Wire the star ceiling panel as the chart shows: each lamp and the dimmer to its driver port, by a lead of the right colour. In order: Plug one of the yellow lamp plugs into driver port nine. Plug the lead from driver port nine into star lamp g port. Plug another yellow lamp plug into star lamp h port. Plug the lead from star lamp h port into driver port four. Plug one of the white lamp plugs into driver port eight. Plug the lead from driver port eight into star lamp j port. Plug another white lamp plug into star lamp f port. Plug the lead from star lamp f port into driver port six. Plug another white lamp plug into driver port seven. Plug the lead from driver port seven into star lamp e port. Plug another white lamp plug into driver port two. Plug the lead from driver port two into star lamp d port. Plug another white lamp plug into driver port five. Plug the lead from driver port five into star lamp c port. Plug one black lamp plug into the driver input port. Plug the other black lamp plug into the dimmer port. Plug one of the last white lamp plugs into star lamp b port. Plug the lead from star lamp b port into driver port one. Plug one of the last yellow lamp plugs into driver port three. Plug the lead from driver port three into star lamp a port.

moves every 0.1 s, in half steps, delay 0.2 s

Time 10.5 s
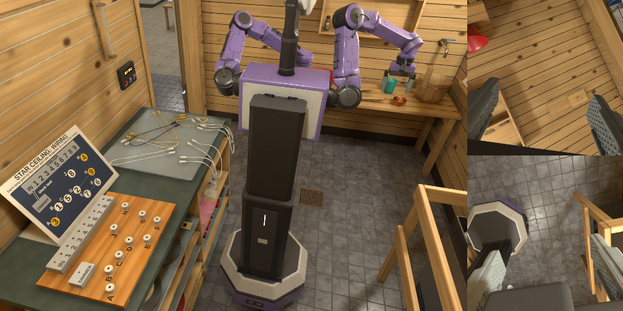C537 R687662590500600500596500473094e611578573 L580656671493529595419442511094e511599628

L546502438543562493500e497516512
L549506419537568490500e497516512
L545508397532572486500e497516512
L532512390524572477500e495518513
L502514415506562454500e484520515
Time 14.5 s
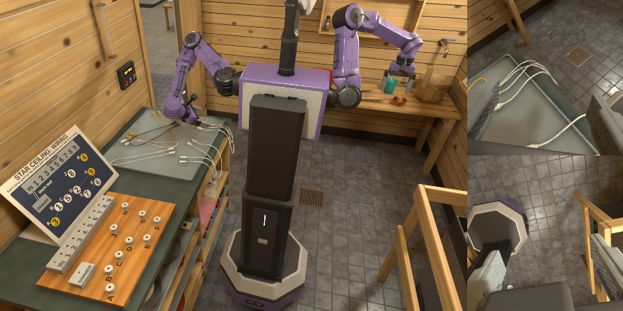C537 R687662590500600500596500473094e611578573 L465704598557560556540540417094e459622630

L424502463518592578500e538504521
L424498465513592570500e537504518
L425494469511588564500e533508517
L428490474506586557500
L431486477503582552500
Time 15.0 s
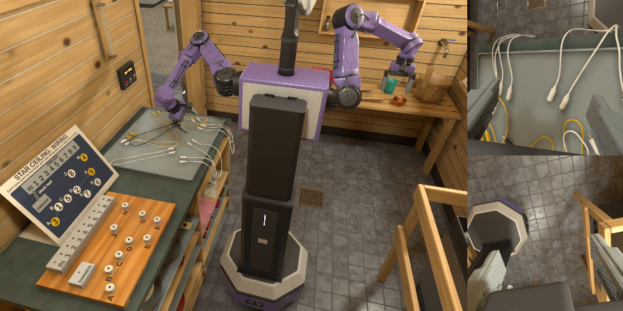C537 R687662590500600500596500473094e610578573 L450705589543584534458552426094e466622634

L435482480500576545500e531506515
L438480482497572540500
L442480485494566536500
L447480488493562533500
L451478491494556529500e525508509
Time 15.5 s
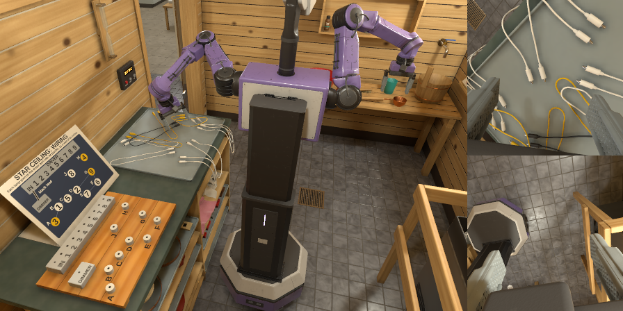C537 R687662590500600500596500473094e610578573 L435702583523596515408527471094e473624637

L455478492492550525500e521510509
L461480493493544521500e517510508
L466482495494538517500
L470484496495532515500
L476486497495526513500
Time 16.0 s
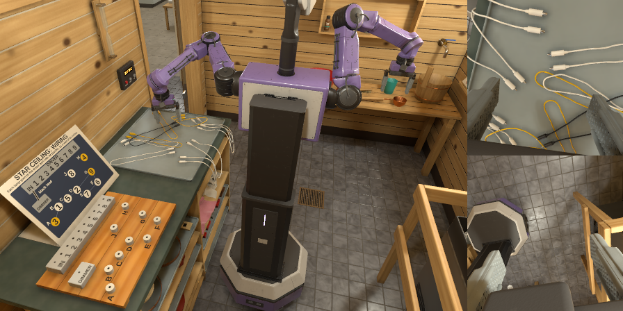C537 R687662590500600500596500473094e610578573 L426698582509599505400509504094e477625639

L482488498495520511500
L488492499496514507500
L492494498497510503500
L496498499
hold
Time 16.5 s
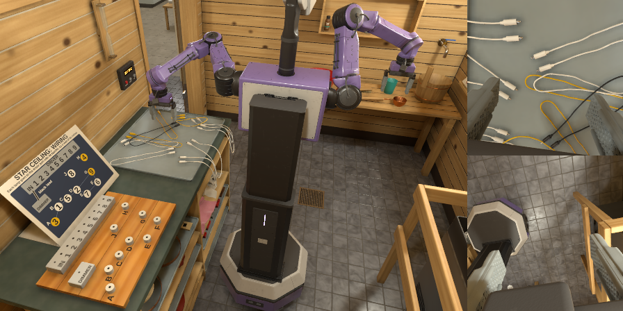C537 R687662590500600500596500473094e611578573 L421695581501600501403500523094e479625639

hold
hold
L502500521500508498460
L502500546501518494460
L505500587502532490460
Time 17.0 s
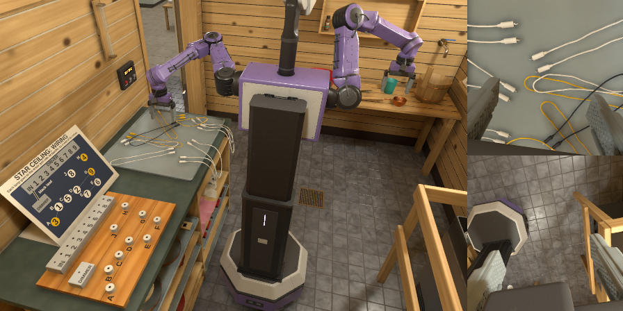C537 R687662590500600500596500473094e611578573 L421695581500600500403500526080e479625640

L506500622505546487469
L509500647508554483500e559480503
L508500657510560482500e546476498
L508500657510560482500e532474495
L508500657512560482500e518476494
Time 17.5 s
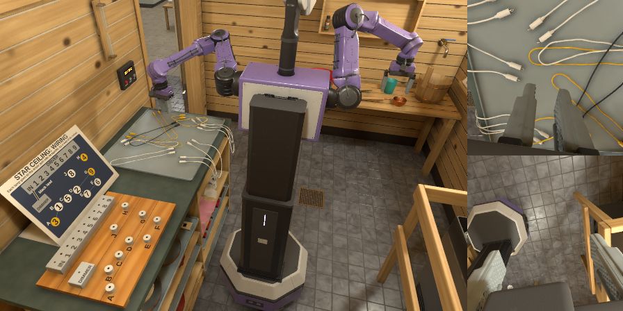C537 R687662590500600500596500473094e610578573 L422695602509600502414507550023e488622640

L508510657514560483500
L509522656516558483500
L509548647518554483500
L509570637518550485500
L507592625517546487500
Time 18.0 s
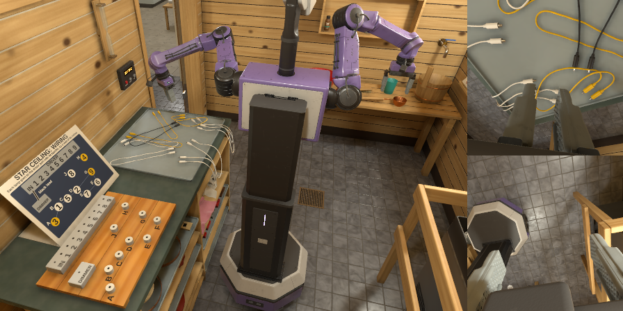C537 R687662590500600500596500473094e611578573 L423697634522597503444510582023e491618640

L506606614517542489500
L504616603519536490500
L503620591516532491500
L502606566513522495500
L502584539509514498500
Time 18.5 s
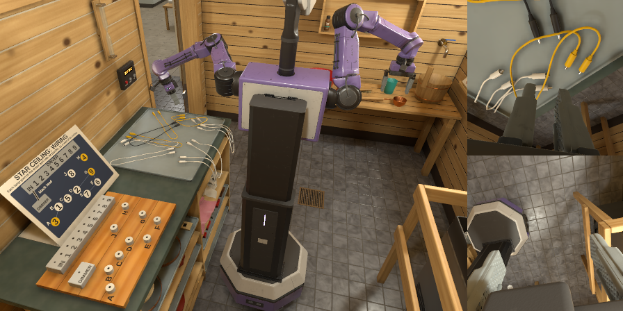C537 R687662590500600500596500473094e611578573 L425719661534594505475504597023e480631641

L500552518
hold
hold
hold
hold
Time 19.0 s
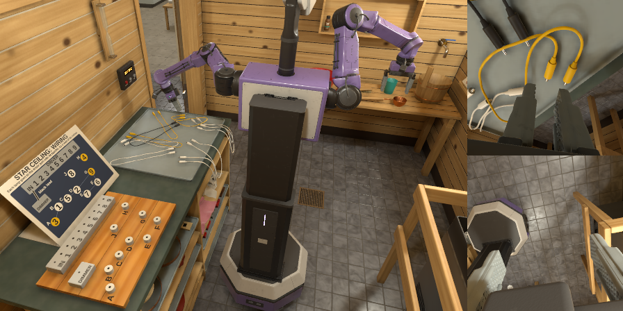C537 R687662590500600500596500473094e611578573 L425730666535593506482500598023e476639641

hold
L502518500503502486500
L505534503504504472500
L507540504506506462500
L507536506507506461500
L507530506507504461500
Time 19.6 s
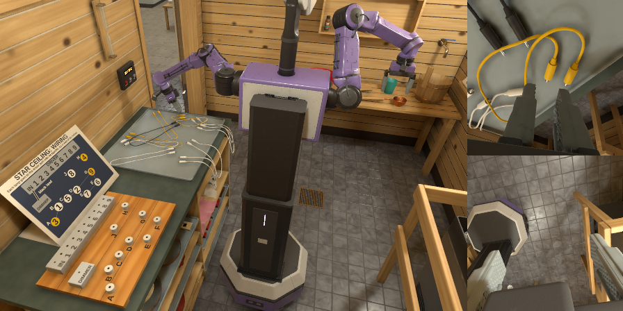C537 R688662590500600500596500473094e611578573 L426733666541591507482501598023e473641640

L507528506508504465500
L507528506506504471500
L505532503505502479500
L502530502
L500526500
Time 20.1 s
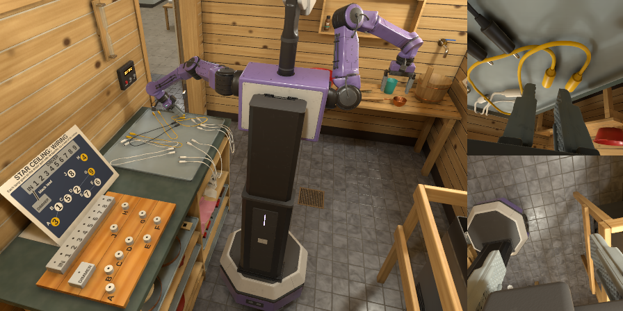C537 R687662590500600500596500473094e611578573 L428740667565576508487501599023e455657629

L498518500
hold
hold
L500500500502500500477
hold
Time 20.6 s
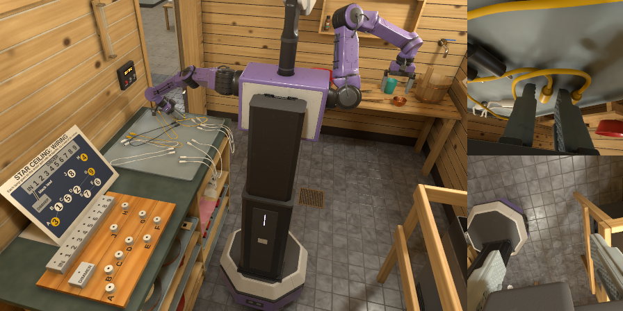C537 R687662590500600500596500473094e611578573 L427745667567573509487500599023e453662626

hold
hold
hold
hold
hold
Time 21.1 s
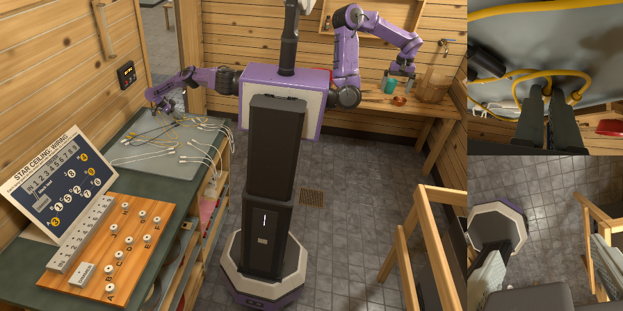C537 R687662590500600500596500473094e610578573 L427745667567573509487500599011e453661626

L502484500
L500464498
L498434483499500504500
L492410461500502508500
L486394431503502515500
L480392404504504521500
L475400382504504528500
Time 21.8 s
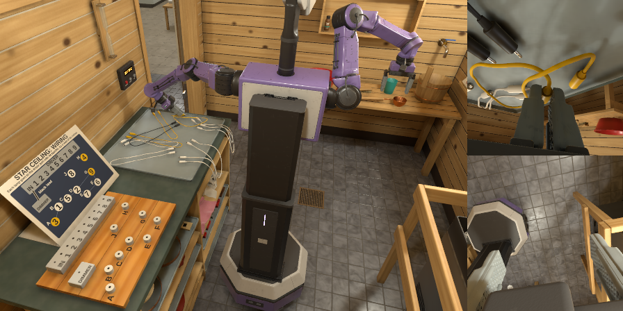C537 R687662590500600500596500473094e610578573 L427736665566575510487499599011e456651631

L471412369504506529500
L468428358503506531500
L467442351505506534500e533436499
L466460347504506536500
L465476343504506538500
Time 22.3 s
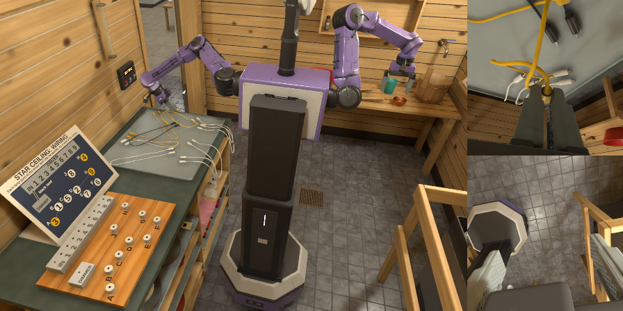C537 R687662590500600500596500473094e610578573 L422717643550586512490493599011e466626635

L465488341504508540500
L463494340504508540500
L464498338502506539500
L464500338502506539500
L464500338501506541500
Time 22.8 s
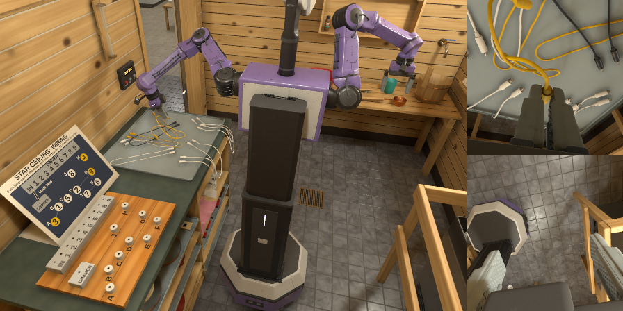C537 R687662590500600500596500473094e610578573 L414711608524596514498486599011e466618633

L464500338501506541500
L464500338501506541500
L464500338499506541500
L464500338499506541500
L464500338499506541500
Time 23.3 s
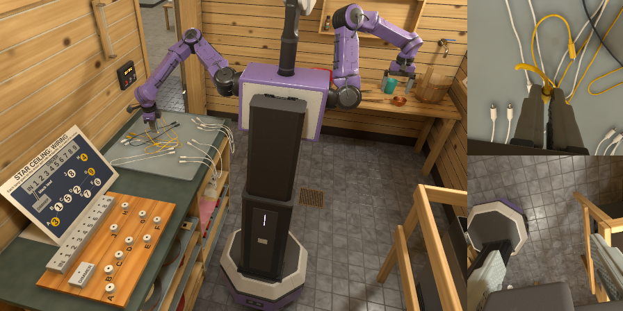C537 R687662590500600500596500473094e611578573 L407711579500599516505484599011e455618626

L464500338499506541500
L464500338499506541500
L462500338499506541500
L462500336497506540500
L462500338497506542500
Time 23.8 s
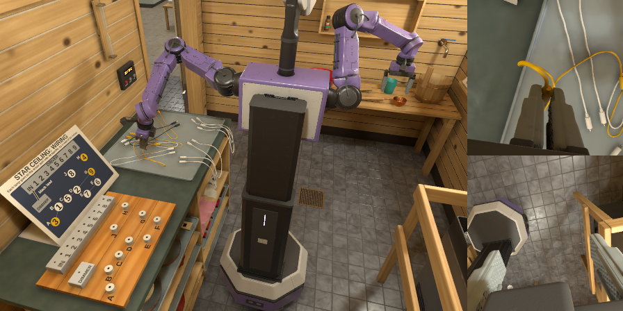C537 R687662590500600500596500473094e611578573 L399712543471594517514486598011e433627605

L462498338497506542500
L464498338497506542500
L464498338497506542500
L465508343497504542500
L467520351497502540500
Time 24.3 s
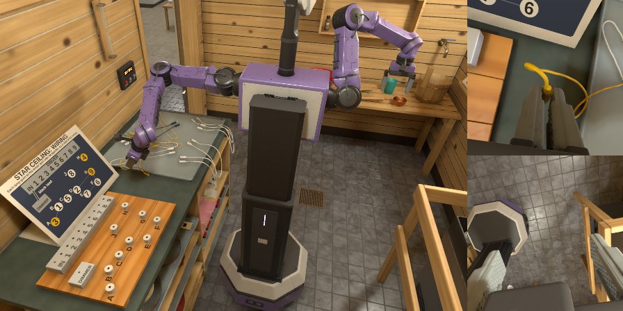C537 R687662590500600500596500473094e611578573 L392712514449584518521492597011e424643584

L475532382497502532500
L483536418497500524500
L489528457
hold
hold
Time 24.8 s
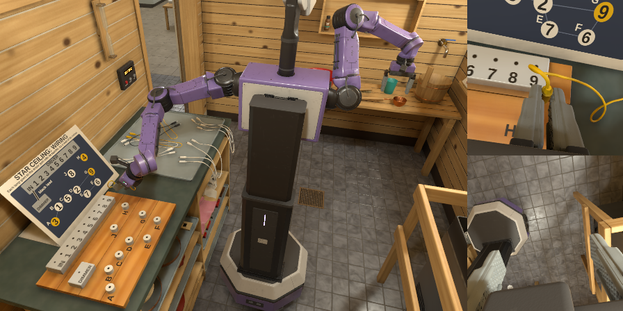C537 R687662589500600500596500473094e611578573 L386717485430569518525499597011e427659556

hold
hold
L500500498
hold
hold
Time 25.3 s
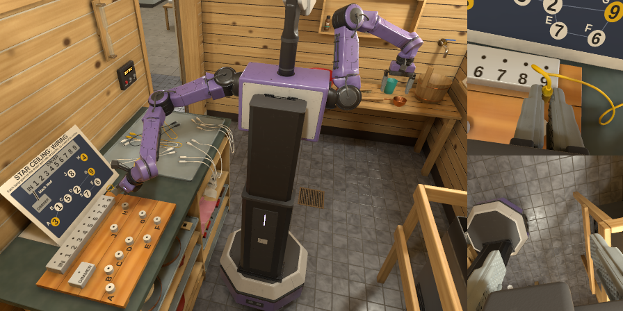C537 R687662590500600500596500473094e610578573 L386719484429568518524500597011e427660555

L474500509
L448500515e498502510
L432502522
L432506520
L441510518
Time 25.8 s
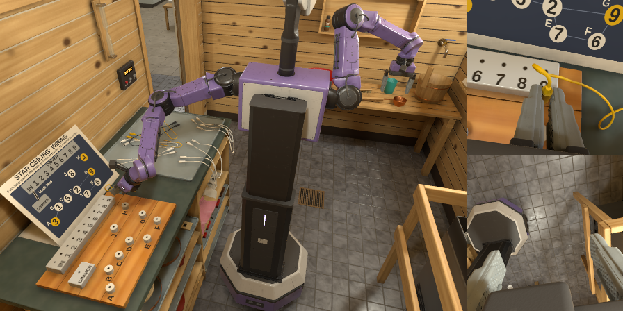C537 R687662590500600500596500473094e610578573 L381719485429568518525500597011e427660556

L452514514
L467518509
L478524505
L489532504
L496536501
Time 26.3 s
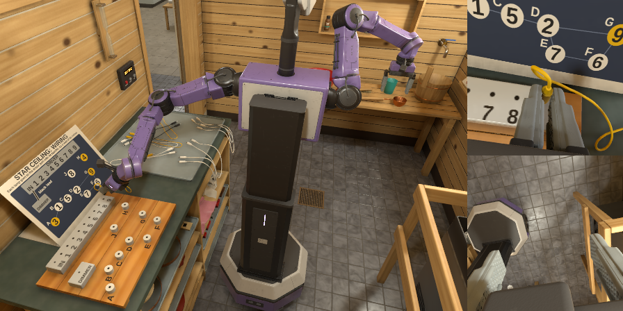C537 R687662590500600500596500473094e610578573 L371721488429568518524500597011e427660557

L500532502
L500524500
L500518500
L500514500
L500514500
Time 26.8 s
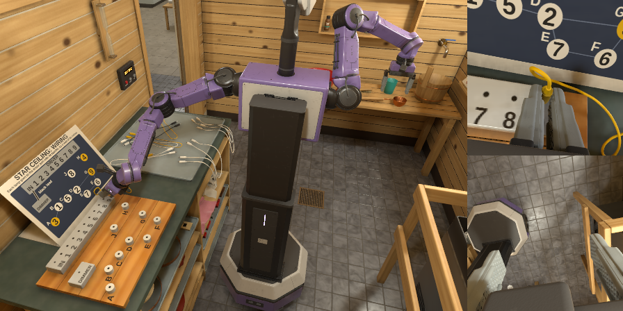C537 R687662590500600500596500473094e610578573 L369728489429568518524500597011e427662556

L500516500
L500520500500502498500
L500524500501502496500
L500528502499500494500
L498532502
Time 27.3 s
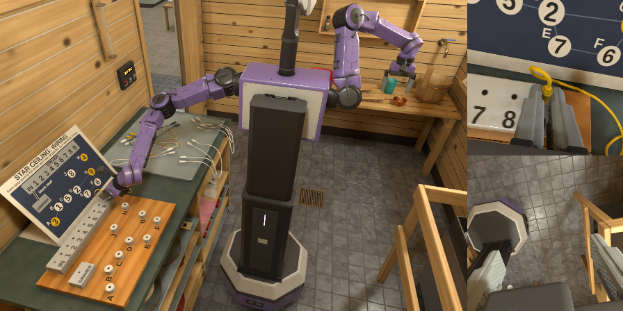C537 R688662590500600500596500473094e610578573 L369729489428567518525500597011e428663554

L498532502
hold
hold
hold
L500516500502500500500
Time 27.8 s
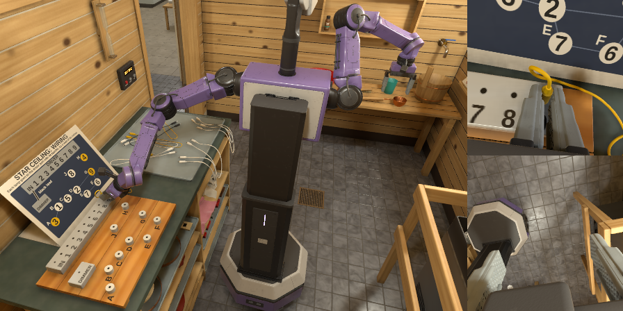C537 R688663590500600500596500473094e610578573 L369731489428567517524501597011e428663554

L502510500503500507500
L502510500505500507500
L500512500502500500500
L498512502499500487500
L495514503495500474500
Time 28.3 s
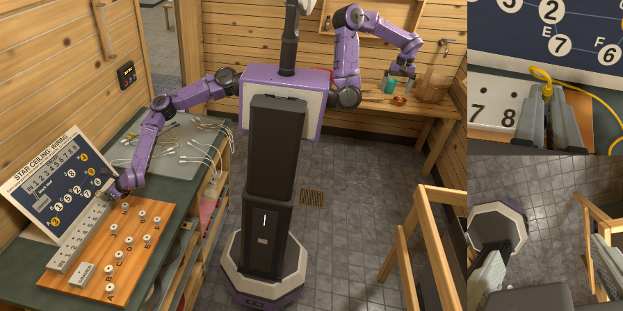C537 R688662590500600500596500473094e610578573 L369731489425564519524500597011e428664554

L495516503493500474500
hold
L498520502500500500500
L498522502504500511500
hold
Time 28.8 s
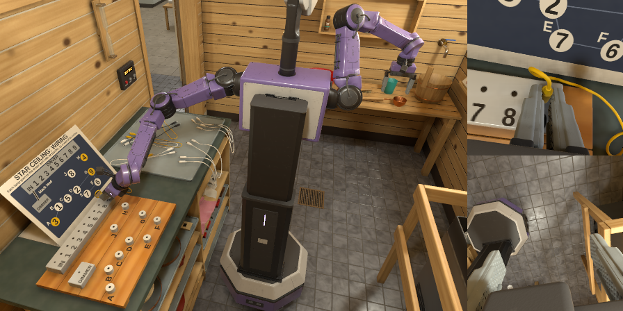C537 R688662590500600500596500473094e610578573 L369731489432571517524500597011e428662555

L498524502502500500500
L498524502499502494500
L496524501498500489500
hold
hold
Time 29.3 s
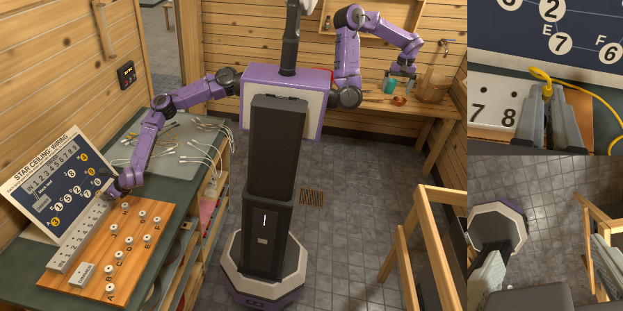C537 R688662590500600500596500473094e610578573 L369731489428567518524501597011e428663554

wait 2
L498516502501500494500
L498506502501500496500
L500502502
L500498502500500498500
L500496502
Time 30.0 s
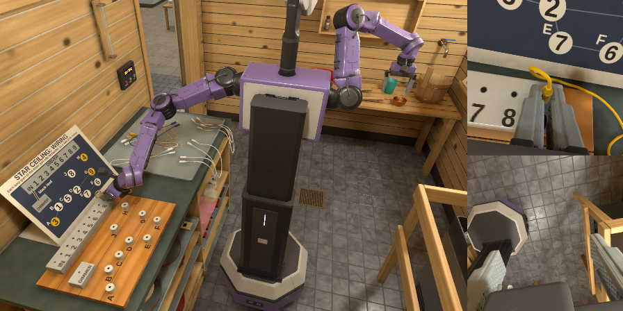C537 R688662590500600500596500473094e610578573 L369731489429568518524500597011e428663554

hold
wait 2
L500500500
L500502500500502502510
L500502500502502502506
hold
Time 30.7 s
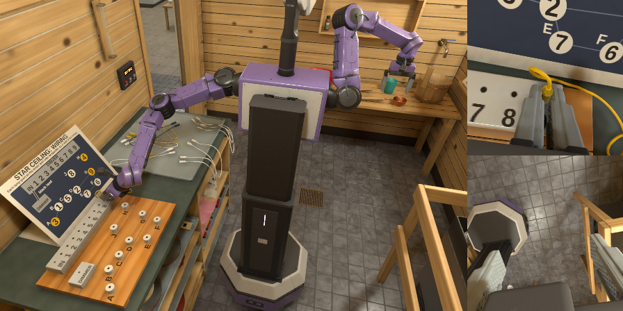C537 R687662590500600500596500473094e610578573 L369731489429569518524500597011e428662555

L500504500500500500500
L504500499
L515488497
L532470493
L552450487e495492513
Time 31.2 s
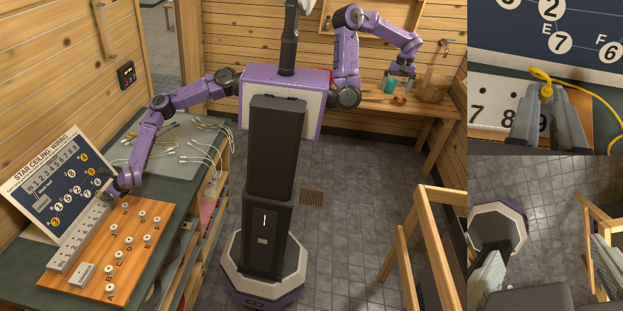C537 R687662590500600500596500473094e610578573 L369731489429568518525500597017e428662554

L565436484500500500507
L569436482
L561442485
L539460488502500500500
L520480494
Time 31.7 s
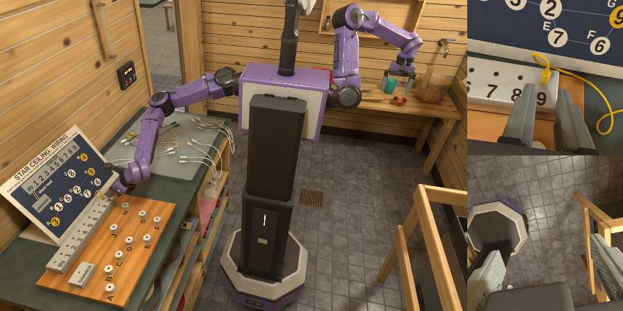C537 R687662590500600500596500473094e610578573 L381720486429568518524500597024e427660557

hold
hold
hold
hold
hold
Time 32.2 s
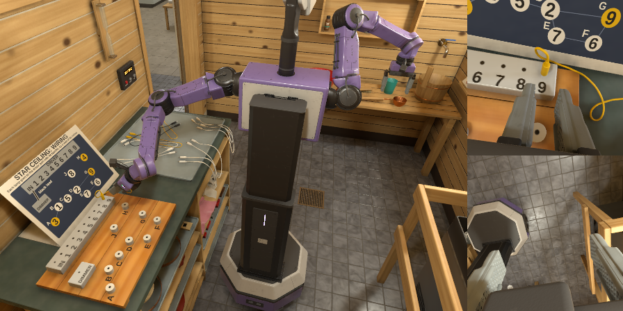C537 R687662590500600500596500473094e610578573 L384717485429568518525500597024e427660556

hold
L500482508503496497500
L502462521508490490500
L500434547517480479500
L501422572528468467500
L501430590533458460500
L500454600535450454540
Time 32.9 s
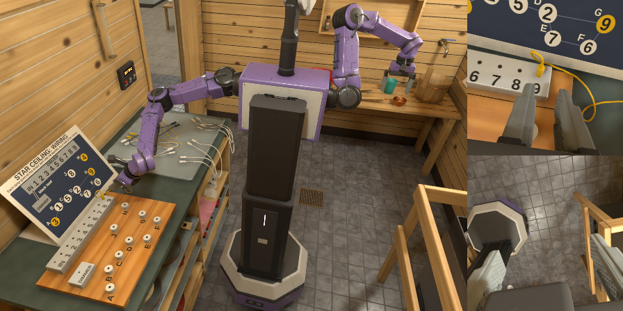C537 R687662590500600500596500473094e610578573 L384710489432572517517493598024e424654564

L502490603533446452540
L500518602531444452540
L500538600526444455531
L500542600524444456500
L501532597520444457500
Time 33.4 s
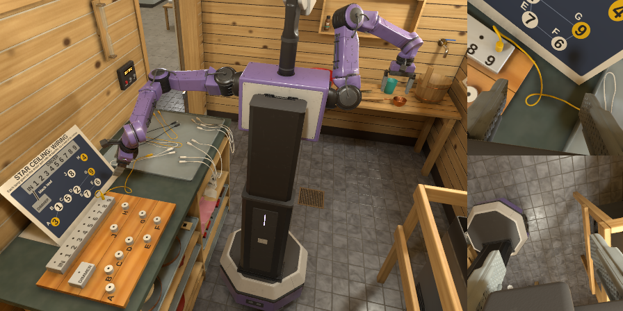C537 R687662590500600500596500473094e610578573 L384704507449585515481472594084e424644581

L502516595517444459500
L500504592513444460500e526454561
L501500590511444461500
L501500588509444461500
L501500588506444462500
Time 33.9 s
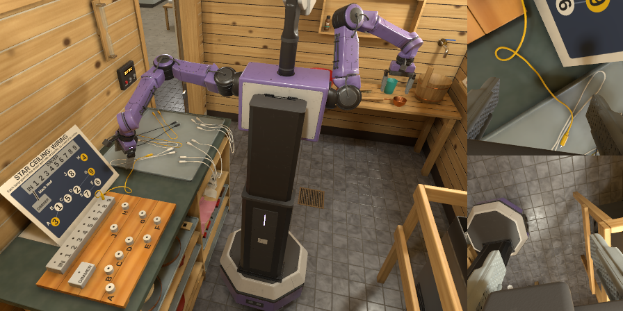C537 R687662590500600500596500473094e610578573 L384710527471595512438472573094e428635596

L499500590504442462500
L499500588502444464500
L500500574501452469500
L500500555499464477500
L501498533499478487500
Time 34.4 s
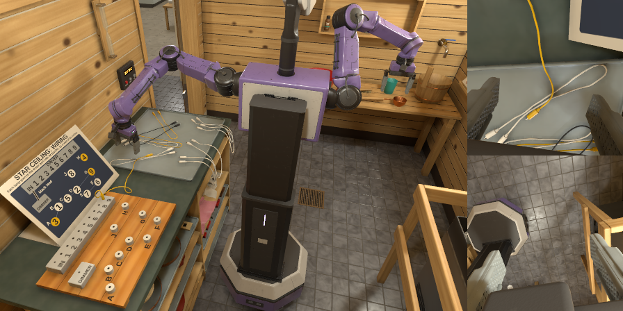C537 R687662590500600500596500473094e610578573 L384710546493599510409490541094e433629606

hold
hold
L500500502
hold
hold
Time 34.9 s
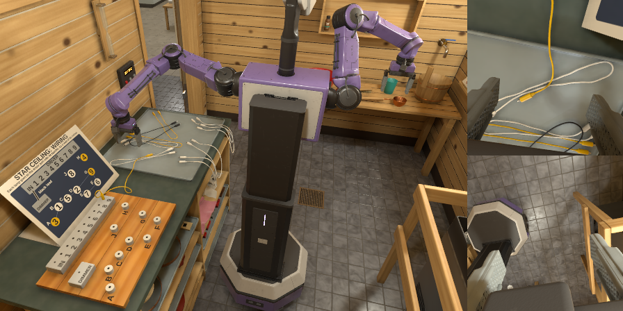C537 R687662590500600500596500473094e610578573 L384710553502600508403499525094e435629609

L504500509500510498460
L510500521501522496460
L517500536503540495460
L523500552504556493460
L527500561506568491469
L531502566508572492500e522468519
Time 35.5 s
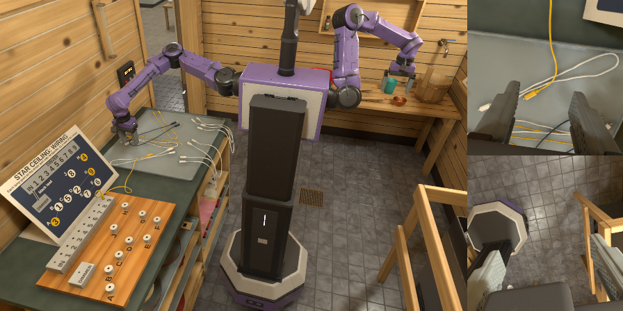C537 R687662590500600500596500473094e610578573 L386710557505599509408501538040e437627611

L531522566510574490500e518470512
L531546566510574490500
L528580559510568492500
L523602552510556494500
L515600536507538495500
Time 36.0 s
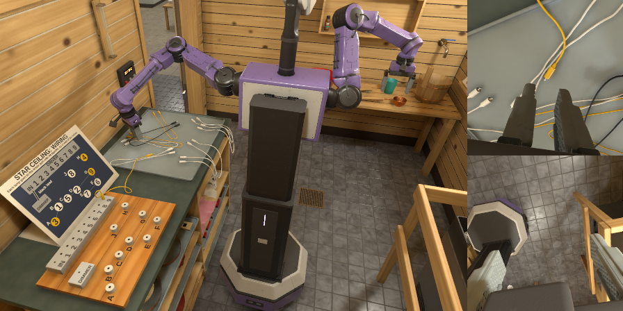C537 R688662590500600500596500473094e611578573 L392714570516598509439502579023e440623614

L508582520505522497500
L504550509
hold
hold
hold
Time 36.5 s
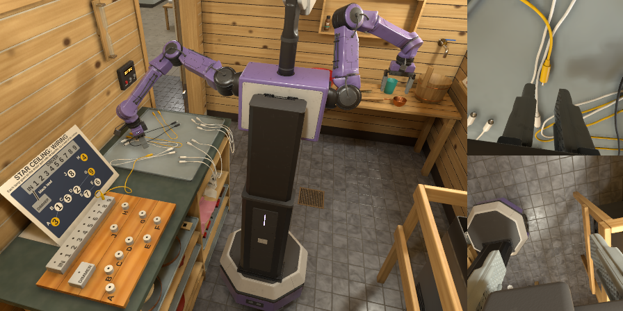C537 R687662590500600500596500473094e611578573 L395731576521597509458501591023e437627611

hold
hold
L502516500506500489495
L506530501511500476500
L507538504516500467500
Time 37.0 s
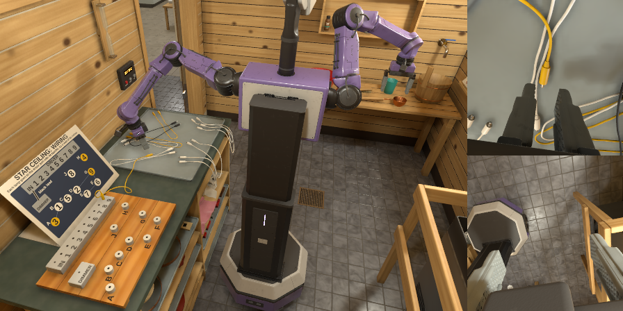C537 R687662590500600500596500473094e611578573 L395732576522597510458500591018e436627610

L508534502516498465500
L508530502518498465500
L508526502515498469500
L508528502514500474500
L505532503511500480500
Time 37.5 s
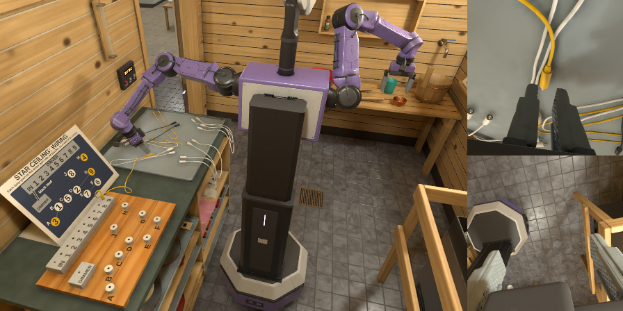C537 R687662590500600500596500473094e611578573 L396739577544587521458500591018e428637598

L504532501
L502528500
L500518500
hold
L500504502500500500500
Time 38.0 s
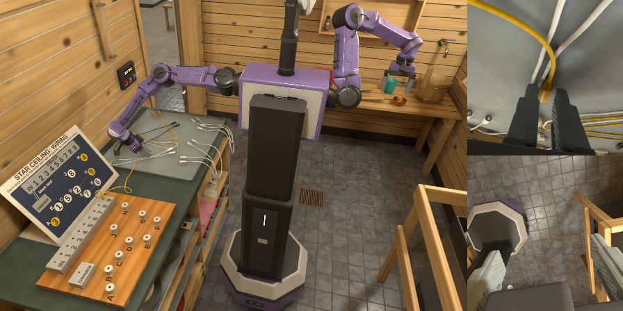C537 R687662590500600500596500473094e611578573 L397744577552582524458500591018e426643591

L500504502500500500482
hold
hold
hold
hold
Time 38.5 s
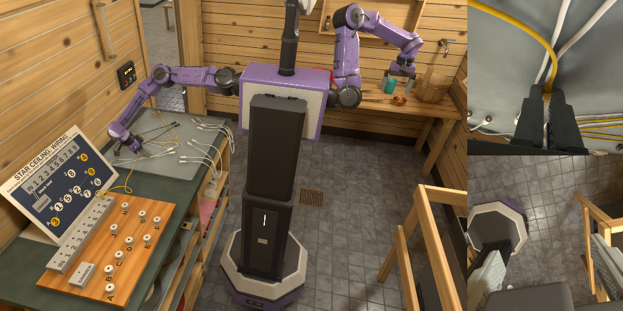C537 R688662590500600500596500473094e611578573 L397744577552582524458500591011e426644590

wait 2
L500490502
L498472498500500502500
L494436480494500509500
L489402457487498520500
L484386425476496534500e536432578
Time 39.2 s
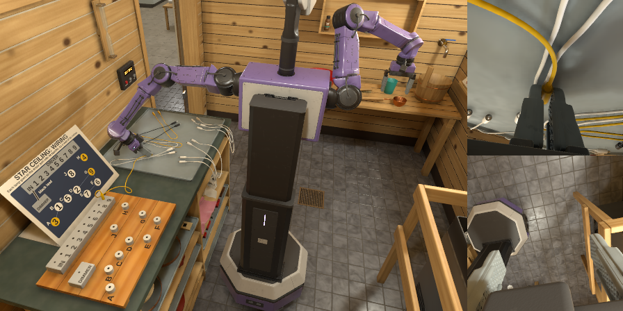C537 R687662590500600500596500473094e610578573 L397742577551582524458500591011e426641593

L481384402469496546500e541434575
L481394379463496555500
L486404366460494561500
L500426352457494564500
L515448348457494566500
